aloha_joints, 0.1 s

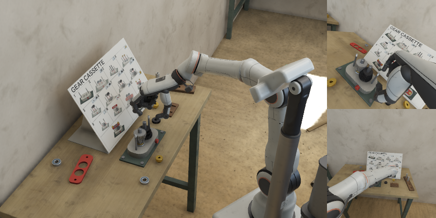R joints -2 3 108 37 61 -91, 582 192 91, 0 25 -97, 63 75 19, 30, tips 23 30 157, 23 103 159, 9 61 105, -14 57 92, -31 56 82. Torso joints 325. Base. Camera -624 947 1246, 65 -44 -62, -57 -82 -1
[-0.030, 0.053, 1.889, 0.654, 1.073, -1.581, 0.22, 0.023, 0.030, 0.157, 0.023, 0.103, 0.159, 0.009, 0.061, 0.105, -0.014, 0.057, 0.092, -0.031, 0.056, 0.082, 0.325, 0.000, 0.000, 0.000]

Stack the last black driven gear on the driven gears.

[0.028, 0.113, 1.868, 0.666, 1.037, -1.611, 0.22, 0.023, 0.030, 0.157, 0.023, 0.103, 0.159, 0.009, 0.061, 0.105, -0.014, 0.058, 0.093, -0.031, 0.057, 0.083, 0.325, 0.000, 0.000, 0.000]
